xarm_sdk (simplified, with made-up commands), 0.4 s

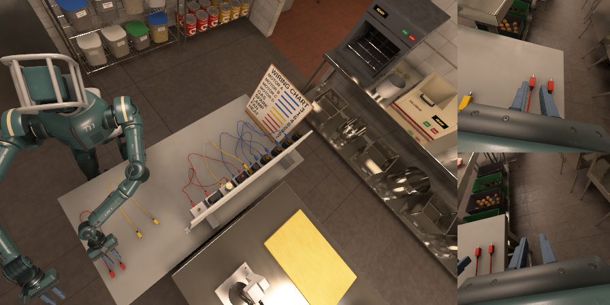R 762 -156 121, 68 27 -68, 37 -93 0, 24. L 684 48 64, 67 28 -69, 38 -93 0, 24. Base. Camera 728 346 1267, -34 28 -90, 28 94 19
right.set_servo_cartesian([762.0, -156.5, 121.4, 179.7, -47.2, 21.9])
right.set_gripper_position(185)
left.set_servo_cartesian([684.2, 47.5, 63.6, -179.8, -46.7, 22.1])
left.set_gripper_position(185)
base.move(0.0, 0.0, 0.0)

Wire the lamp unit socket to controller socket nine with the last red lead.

right.set_servo_cartesian([768.3, -156.3, 121.5, 179.4, -47.6, 22.5])
left.set_servo_cartesian([687.2, 44.4, 60.9, -180.1, -47.0, 21.9])
base.move(-0.1, 0.3, 0.0)
